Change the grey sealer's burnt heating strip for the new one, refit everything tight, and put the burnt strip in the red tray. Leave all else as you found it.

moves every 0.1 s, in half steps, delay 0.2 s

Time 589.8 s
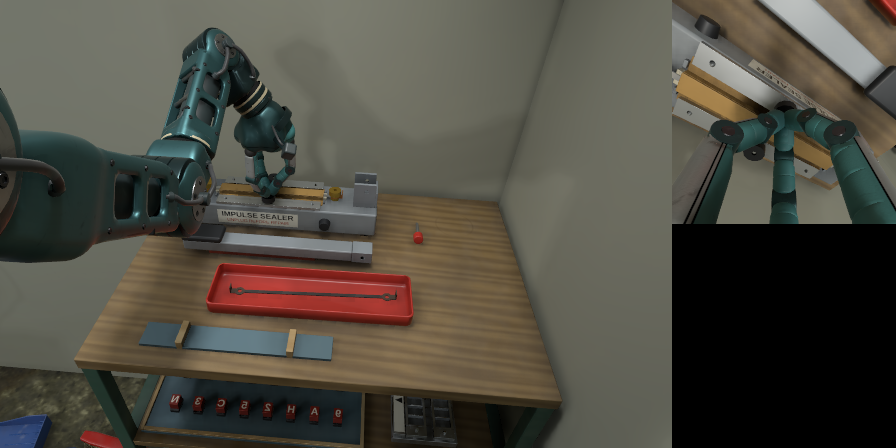C539 R473619429500600500401500487000t500493653i507504653m493504653e451580363

R503504501500384500500
R503522501502426499500
R502536499502478499500t500506498i493496497m507496497
R498532496498544501500t500506498
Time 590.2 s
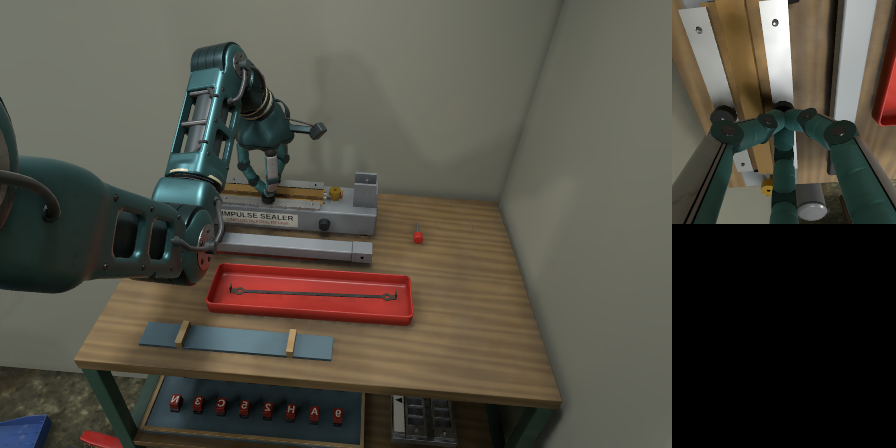C539 R473618428500600500445500417000t500493653i507504653m493504653e455589354

R498534496497596503500t500508496i491495495m509495495
R499534498495622504500t500508496
R497534499495626502500
R497534499495626502500
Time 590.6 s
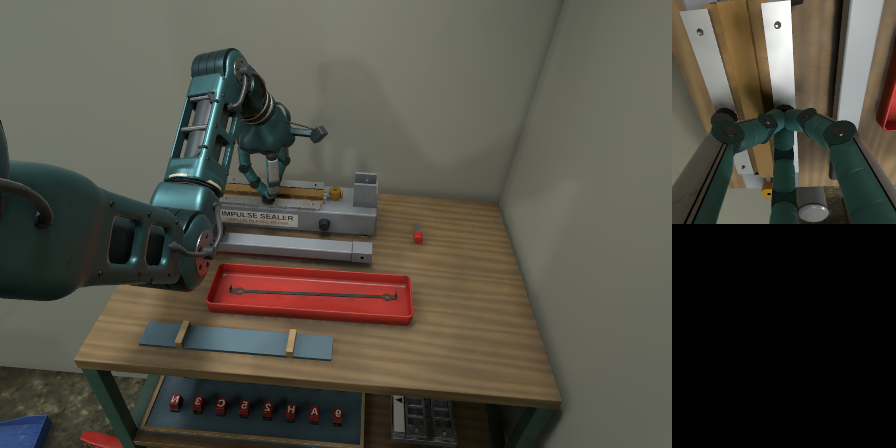C539 R473619428500600503429502429000t500493654i506504653m494504653e454588355

R497530499496618502500
R498512501496578500500
R498496501496524500500
R498492501496458500500
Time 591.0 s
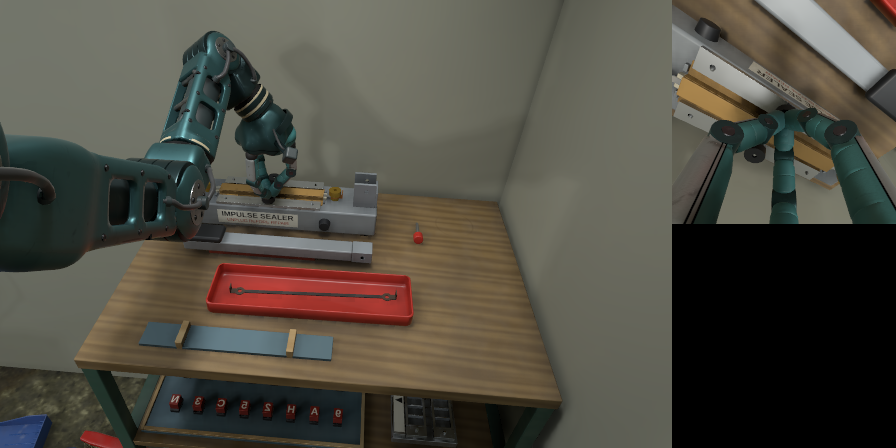C539 R473619428500600503400500508000t500494653i507504653m494504653e452577365

R499492498498408501500
R499494494500384500500
R502496495502378499500
R502500499501376497500
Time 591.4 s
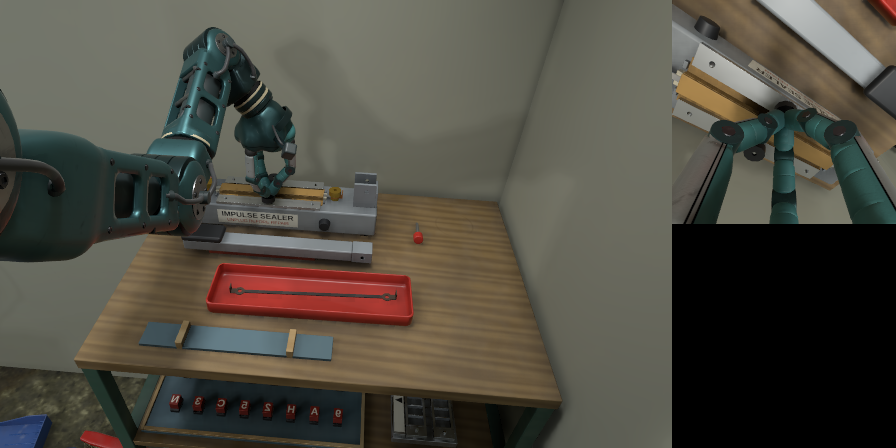C539 R473619429499600500401499488000t500493653i507504653m493504653e452580363

R503502501501384497500
R501502502502426499500
R500500500500472500500t500506497i493496497m506496497
hold
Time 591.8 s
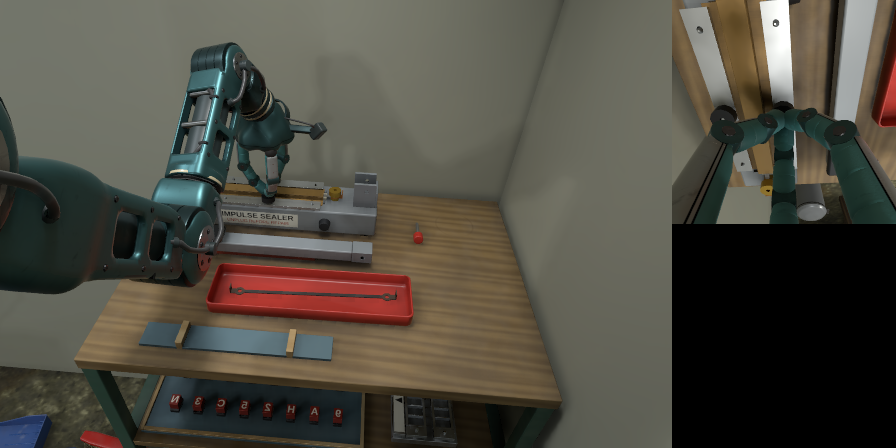C539 R473618428500600500445500416000t500493653i507504653m493504653e455589354

Ri494496497
R500504500t500505497
R502522499
R502536499500508500500
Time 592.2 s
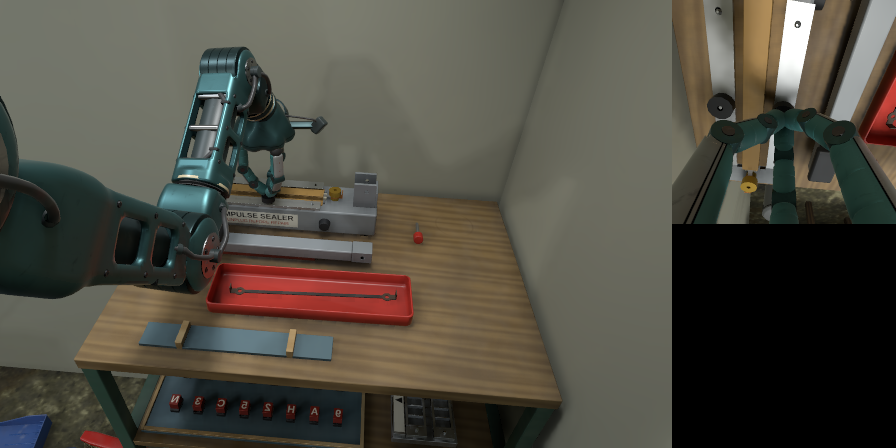C539 R473618428501600500456501410000t500493653i507504654m493504653e456589353

R499534498498550501500m506497497
R499534498496594502500t500508496i492495495m509495495
R499534498496618502500
R500532500496624502500
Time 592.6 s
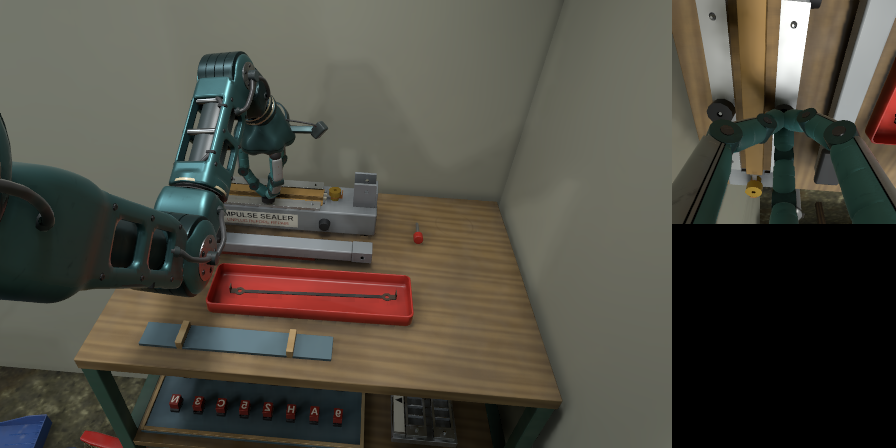C539 R473619428500600502444502417000t500493653i506504653m493504653e455589354

R498532501496626502500t500508497i491495496
R498528501496618502500
R500512500496578502500
R500496500496522500500
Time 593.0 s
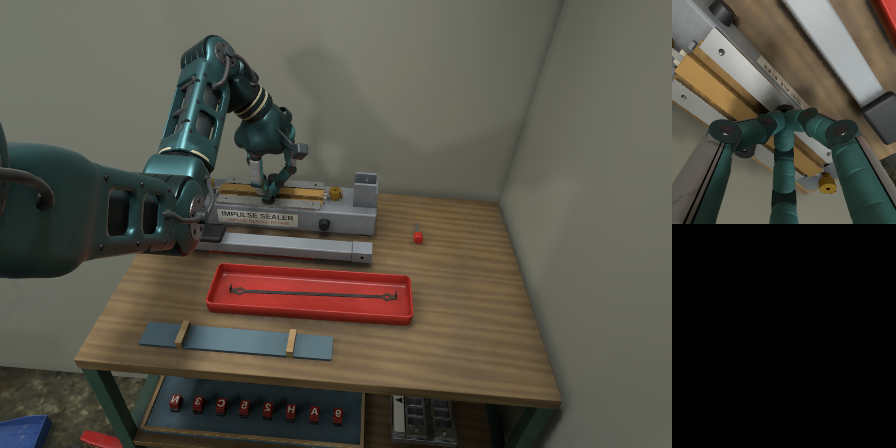C539 R473619428500600502401500488000t500493653i507504652m494504653e452580363

R498492501497458499500
R497492499500406500500
R500494496500382500500
R502496495500378500500
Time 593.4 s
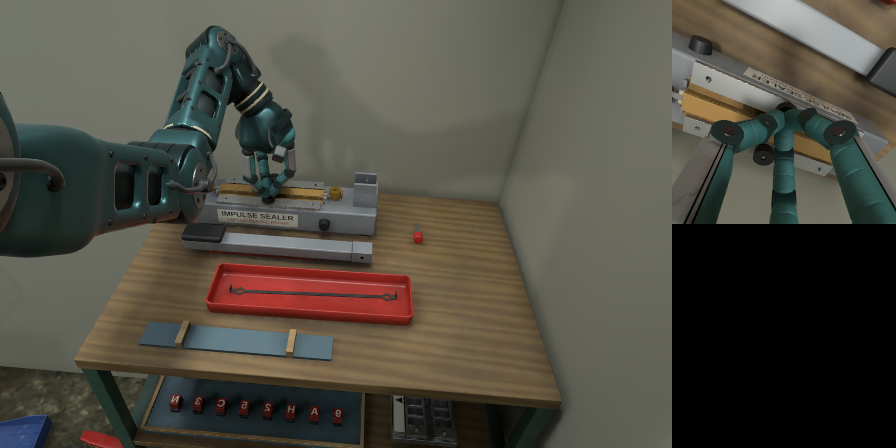C539 R473619429500600500400500508000t500493653i507504653m493504653e451577366

R502500499500378500500
R503506501502384499500
R501522502502426499500
R500536500502480499500t500506497i493496497m507496497
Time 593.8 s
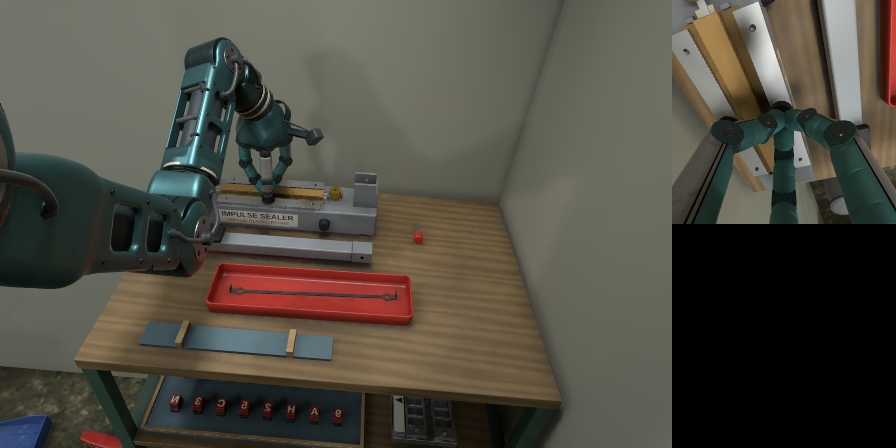C539 R473618428500600500429500429000t500493653i507504653m493504653e454587356

R498534496498546501500
R499534498496596502500t500508496i491495495m510495495
R497534499495620502500
R497534499495626502500
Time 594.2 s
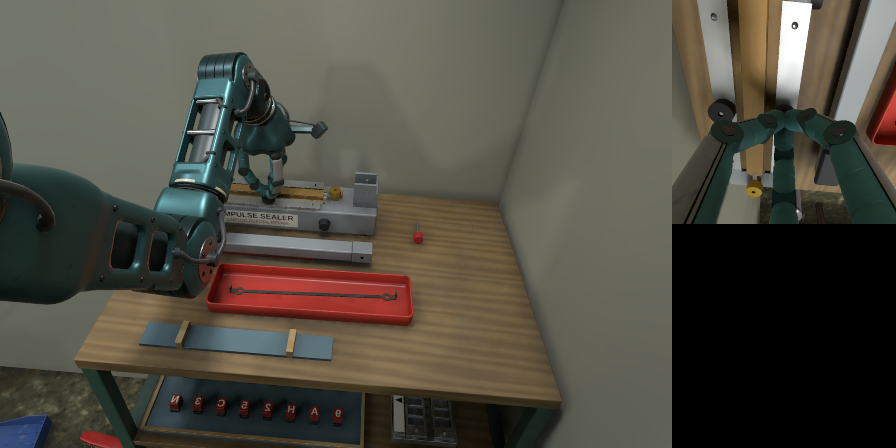C539 R473619428501600503445503417000t500493653i506504653m493504653e455589353

R498534501497626503500
R498530501496618502500
R498512501496578500500
R498496501496524500500
